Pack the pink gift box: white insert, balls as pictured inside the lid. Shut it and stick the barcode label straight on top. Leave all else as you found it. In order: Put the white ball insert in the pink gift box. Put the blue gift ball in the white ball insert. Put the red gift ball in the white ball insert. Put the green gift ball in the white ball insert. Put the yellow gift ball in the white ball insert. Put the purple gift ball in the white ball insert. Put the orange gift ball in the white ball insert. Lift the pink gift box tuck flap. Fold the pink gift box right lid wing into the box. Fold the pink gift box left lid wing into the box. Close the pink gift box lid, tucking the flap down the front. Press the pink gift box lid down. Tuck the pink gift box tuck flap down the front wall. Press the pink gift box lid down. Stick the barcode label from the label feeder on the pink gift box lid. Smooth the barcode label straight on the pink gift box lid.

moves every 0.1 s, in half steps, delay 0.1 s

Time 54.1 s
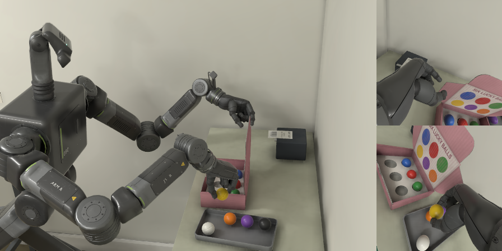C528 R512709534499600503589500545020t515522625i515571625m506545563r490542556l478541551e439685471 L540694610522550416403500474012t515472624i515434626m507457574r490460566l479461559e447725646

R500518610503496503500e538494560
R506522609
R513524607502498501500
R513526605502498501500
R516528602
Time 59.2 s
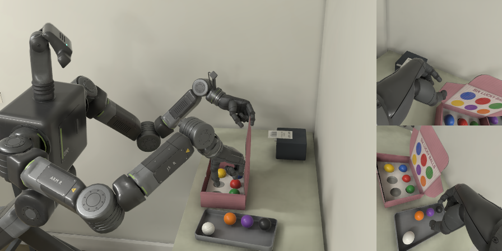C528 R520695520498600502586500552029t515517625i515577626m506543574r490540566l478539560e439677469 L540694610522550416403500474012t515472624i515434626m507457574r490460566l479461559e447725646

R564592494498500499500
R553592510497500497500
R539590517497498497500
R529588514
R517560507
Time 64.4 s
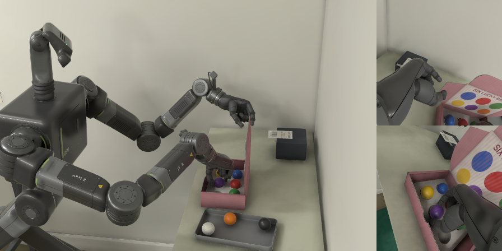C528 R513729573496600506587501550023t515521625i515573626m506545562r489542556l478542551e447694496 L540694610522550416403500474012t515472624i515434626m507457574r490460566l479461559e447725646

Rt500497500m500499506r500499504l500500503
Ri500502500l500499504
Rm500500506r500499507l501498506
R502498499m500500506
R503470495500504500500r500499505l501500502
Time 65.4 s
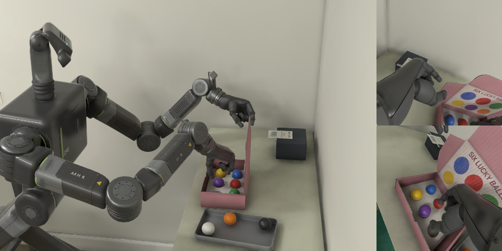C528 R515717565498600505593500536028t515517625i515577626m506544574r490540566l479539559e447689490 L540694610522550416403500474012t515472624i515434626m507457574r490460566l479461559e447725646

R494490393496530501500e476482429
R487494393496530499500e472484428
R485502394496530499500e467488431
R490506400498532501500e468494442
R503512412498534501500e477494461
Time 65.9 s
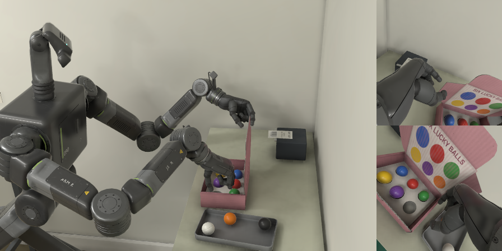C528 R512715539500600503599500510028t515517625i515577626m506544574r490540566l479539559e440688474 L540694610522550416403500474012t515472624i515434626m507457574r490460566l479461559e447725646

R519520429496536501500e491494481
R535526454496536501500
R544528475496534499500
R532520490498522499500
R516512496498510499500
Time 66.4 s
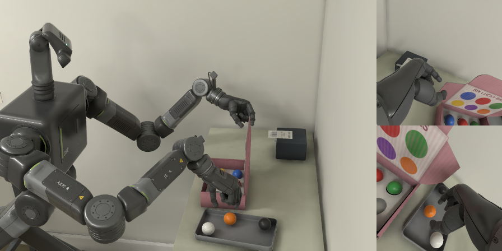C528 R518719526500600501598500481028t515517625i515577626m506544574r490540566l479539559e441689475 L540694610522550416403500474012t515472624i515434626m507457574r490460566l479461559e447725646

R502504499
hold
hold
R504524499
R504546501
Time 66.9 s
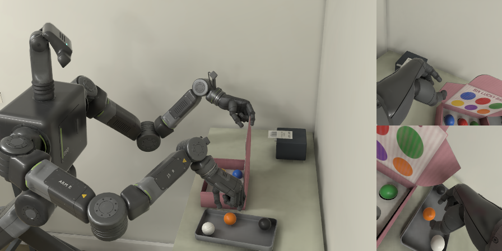C528 R519719526500600500598500479028t515517625i515577626m506544574r490540566l479539559e441689475 L540694610522550416403500474012t515472624i515434626m507457574r490460566l479461559e447725646

R504558501
R502552501
R502534499
hold
R502504499
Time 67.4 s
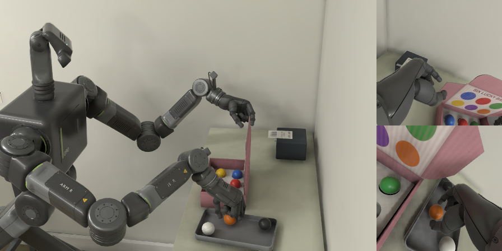C528 R519730526500600500598500479028t515517625i515577626m506544574r490540566l479539559e439694476 L540694610522550416403500474012t515472624i515434626m507457574r490460566l479461559e447725646

Rt500503500i500495500
R502504499t500509500i500490500
Rt500503500i500495500
Rt501507499i501493499m500500499r500500499l500500499
R502498499t501510498i502490497m500500497r500500497l500500497
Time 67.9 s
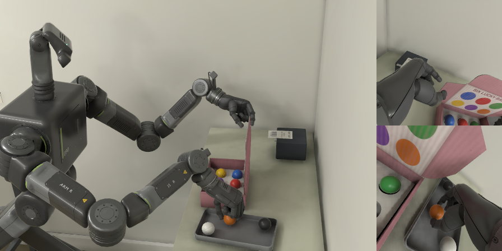C528 R519730526500600500598500479022t515521625i515571626m506544574r490540566l479539559e439694476 L540694610522550416403500474012t515472624i515434626m507457574r490460566l479461559e447725646

R501472498500498500500
R494444498502492501500t500510498i501490498m500500497r500500497e503462482
R480442505502480501500m500500497r500500497l501501498
R467456514502468501500m500500497l501501498
R468466535504462501500m500500497r500500497l501501498
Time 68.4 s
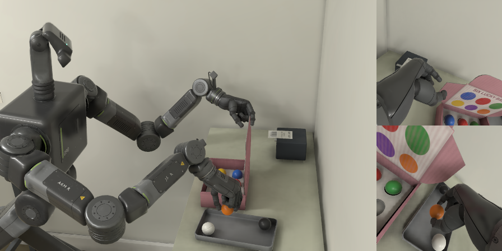C528 R515719528500600501600500491020t515522624i515571626m506544569r490540561l479540555e439689472 L540694610522550416403500474012t515472624i515434626m507457574r490460566l479461559e447725646

R477462554506460502500
R491466578506460502500t501510498m500500497r500501497l500500498
R500474591504462501500
R503492596504462501500m500500497r500501497l500500498
R500512591504462501500e525492544
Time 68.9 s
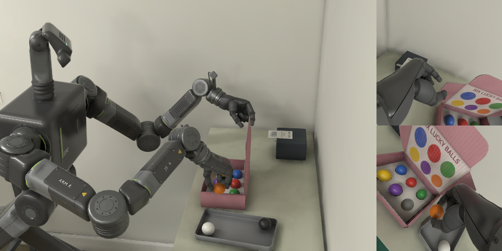C528 R512712546498600504597501524020t515522624i515571626m506544565r490541558l478541552e443687479 L540694610522550416403500474012t515472624i515434626m507457574r490460566l479461559e447725646

R497538574504460501500m500501498r500501498l500501499
R492554554504464501500
R492566529504474501500
R497564512504484501500m500500499r500502499
R502542501
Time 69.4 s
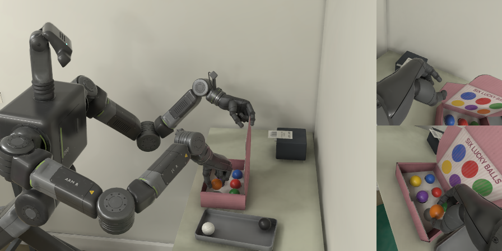C528 R510723559496600506587501549020t515522624i515571626m506545563r490542556l478542551e444693484 L540694610522550416403500474012t515472624i515434626m507457574r490460566l479461559e447725646

hold
hold
R501504498
hold
R503510497
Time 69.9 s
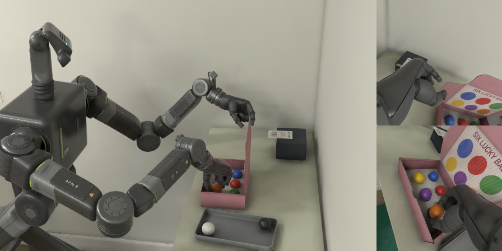C528 R510726559496600506587500549020t515522624i515571626m506545563r490543556l478542551e443694484 L540694610522550416403500474012t515472624i515434626m507457574r490460566l479461559e447725646

R503520497501500498500
R501524496t501505499i500495499
R501518498t500499500i500499500
Ri500501500
Rt500499500i501502500
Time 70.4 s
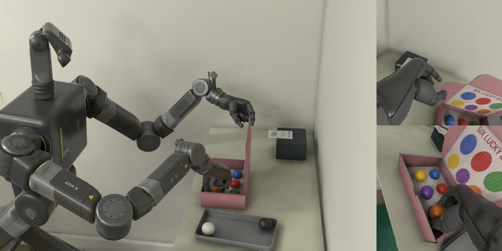C528 R510729559497600506587500549023t515521624i515571626m506545563r490543556l478542551e442696484 L540694610522550416403500474012t515472624i515434626m507457574r490460566l479461559e447725646

Rt500498500i500503500
Rt500497500i500503500
Rt500496500i500504500m500499504r500498504l500499501
Rm500499506l501497503
Rm500500506r500498507l501498505
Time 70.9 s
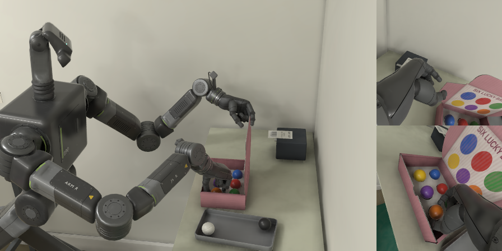C528 R510729559497600506587500549028t515517624i515576626m506544566r490541558l478540553e442696484 L540694610522550416403500474012t515472624i515434626m507457574r490460566l479461559e447725646

Rm500500506l500499503
R502478501t500506500i500494500m500500506r500499506l500500505
R503436503
R505398512i500494500
R507384520t500504500i500494500e531424517
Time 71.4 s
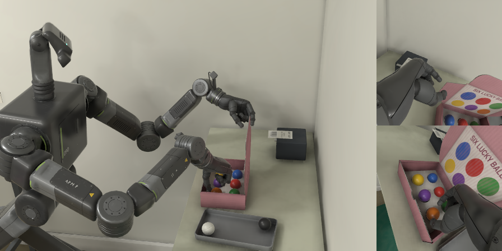C528 R511717560497600506587499549021t515522624i515571626m507544574r490540566l478539559e445691484 L540694610522550416403500474012t515472624i515434626m507457574r490460566l479461559e447725646

R510390525t500504500e531420525
R515390523t500504500
R514408516500508494500i500496499
R512434509500518484500t500506499i500492498m500500498r500501498l501500499
R508460502502526476500t500501500i499500500m500500501r500501500l500500501
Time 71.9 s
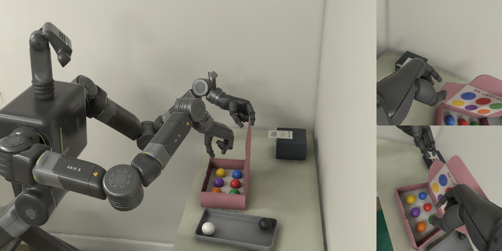C528 R513693565502600506589495544012t515527624i516564625m507544573r490540566l479539559e450676490 L540694610522550416403500474012t515472624i515434626m507457574r490460566l479461559e447725646

R508468500503530474500
R509468498501532471500r500500501l500500501
R510468501501532471500i500501500
R512468501501530473500
R513468499501530473500
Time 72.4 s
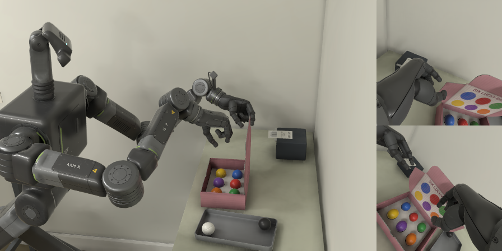C528 R516684566527596504594473520013t515527624i515566625m507544575r490541566l479539560e450674490 L540694610522550416403500474012t515472624i515434626m507457574r490460566l479461559e447725646

R513470497501530473500
R513470497503530474500
R515472498503530474500
R516474500501530473500e511474530
R523478498500528475500e510474532
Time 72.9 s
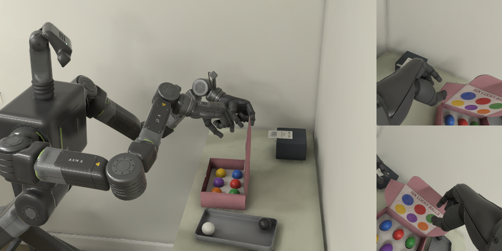C528 R520675565548588495587452495013t515527624i515566625m507544575r490541566l479539560e452671496 L540694610522550416403500474012t515472624i515434626m507457574r490460566l479461559e447725646

R533480494500524477500e508474531
R553484489500516485500
R574494485
R573502484501502498500
R544504489
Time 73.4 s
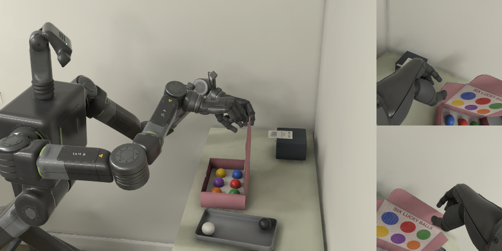C528 R533671563556582489581443485013t515527624i515566625m507544575r490541566l479539560e454669502 L540694610522550416403500474012t515472624i515434626m507457574r490460566l479461559e447725646

hold
hold
hold
R502520499t500503500i500497500
R502538499501498502500t500503499m500500499
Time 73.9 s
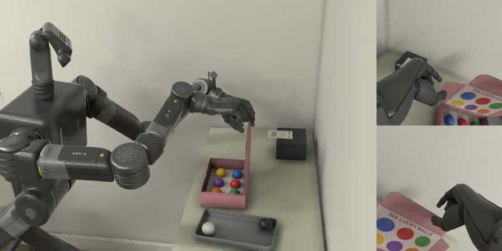C528 R535672563557581489580442485012t515527624i515565625m507544575r490541566l479539560e454669502 L540694610522550416403500474012t515472624i515434626m507457574r490460566l479461559e447725646

R498542499t501508498i501493498m500500498r500500498l500500498
R494532498t500501500i500499500m499500500r500499500l501500500e498502491
R494518498t500504499i501495499m500500499r500500499l500500499
Rt500508498i501491498m500500497r500500498l500501498
Rt500498500i500501500m500500501r500500501l500500501
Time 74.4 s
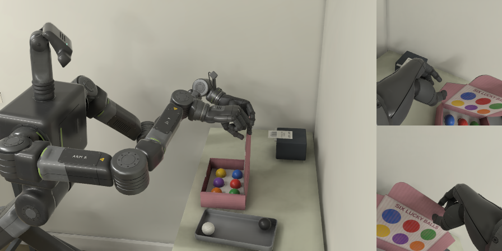C528 R533678563556582490581443486001t515534623i516558624m506544573r490540565l479539558e453672501 L540694610522550416403500474012t515472624i515434626m507457574r490460566l479461559e447725646

Rt500501500i500499500m500500501r500500501l500500501
Rt500505499i500496499m500500499r500500498l500500499
Rt501513497i502488496m500500497l501500497
Ri502489496m500500497l501501497
Rt501509497i502491497m500500497r500500497l501501498
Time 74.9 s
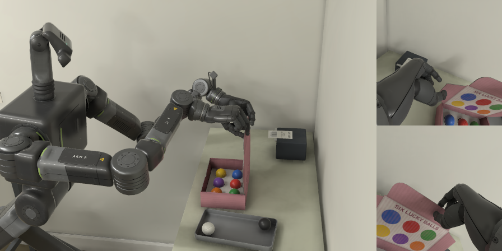C528 R534678563556582490581443486000t516539622i517554623m506544571r490540563l479539557e453672501 L540694610522550416403500474012t515472624i515434626m507457574r490460566l479461559e447725646

Rm500500497l500500498
R501504498501500496500i501491497m500500497r500500497l500500498
R494508498498500485500t501509497i501490496m500500497r500500497l500500498
R484514500495500472500m500500497l500501498
R477522500493500463500m500500497r499501498l500501498
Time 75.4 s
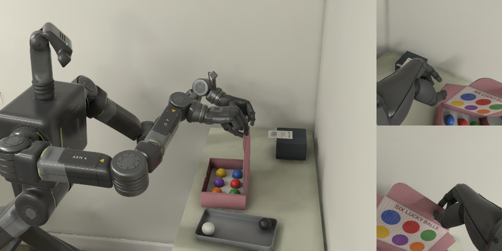C528 R532679563564576489575435487000t516540622i517554624m507544566r491540558l479540553e453675499 L540694610522550416403500474012t515472624i515434626m507457574r490460566l479461559e447725646

R477530502494500461500t500507498i501492497
R479540501493500463500t500502499i500497499m500500501r500500501l500499500e494524490
R481548501494500467500t500498501i500499500l500499501e495524495
R485554500493500471500t500495501i500499499e495526497
R488554499495502474500e496528501
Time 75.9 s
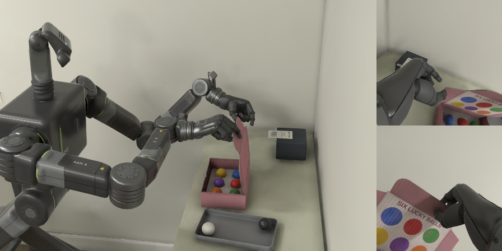C528 R527684564584553486552415491000t516540622i516558625m507544566r490540559l478540553e451683497 L540694610522550416403500474012t515472624i515434626m507457574r490460566l479461559e447725646

R495560497495502474500e495528505
R505564495496500476500i501493498
R516562494497500481500i502487497
R519556493498500485500i502485496
R514538493498500491500i502483495
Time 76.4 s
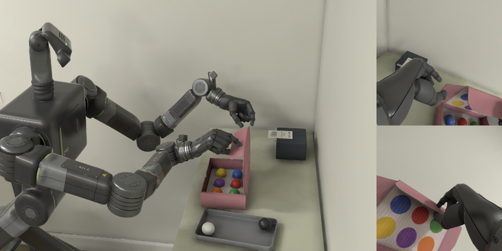C528 R527694565593533484533406494004t515537623i515568627m507544566r490540559l478540553e450690499 L540694610522550416403500474012t515472624i515434626m507457574r490460566l479461559e447725646

R507526496i503479494
R495488497501502511500i503483494
R484458500503502519500e508460486
R481438501505500528500i500497499m500500501e511446482
R486436498508500531500t500496501i498510503m500499503r500500502l500500503e510446486
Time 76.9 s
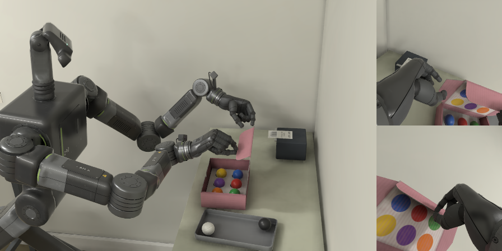C528 R525690565589542484542409493000t516536623i518549621m507544566r490540559l478540553e450687498 L540694610522550416403500474012t515472624i515434626m507457574r490460566l479461559e447725646

R478446490515498529500t500493501i498515504m500500505r500500504e504462478
R466460479525496521500t500492501i498515503m500500505l500500503e496478468
R461480467533496517500m500500504r500500504l500500502
R466490458535496516500i499505501
R478502453535496516500m499500502l500500502
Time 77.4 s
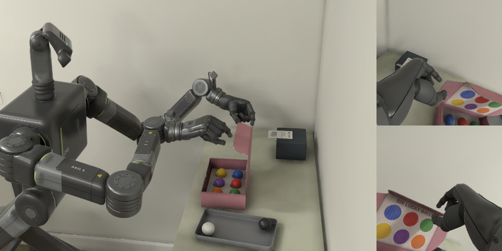C528 R516681560579561498559422477011t515528624i515565625m507543573r490540564l478540557e448685489 L540694610522550416403500474012t515472624i515434626m507457574r490460566l479461559e447725646

R487506449536496514500r500500502l501499502
R496514447538496514500t500499501l501499502e471514445
R498514446538496514500e469510444
R499516444536496514500
R500518444536496514500
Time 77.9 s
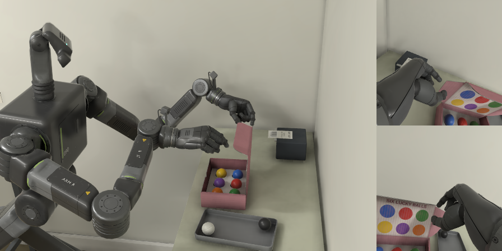C528 R514683548571567521568440458013t515527625i515567626m506544574r491540566l479539559e440690476 L540694610522550416403500474012t515472624i515434626m507457574r490460566l479461559e447725646

R505520443536494514500
R508520446536494514500
R512522449536496514500
R515524452536496514500e463504459
R519526453538496514500
